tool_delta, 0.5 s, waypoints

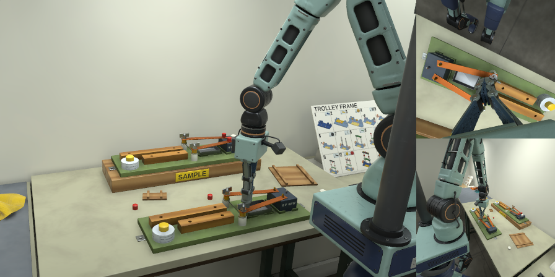R 130 536 1000, -1 100 0, -43 0 -90, 0. Base. Camera 627, 1 35 94, 100 -4 0

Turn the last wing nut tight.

R523542501500500500500 B500500500
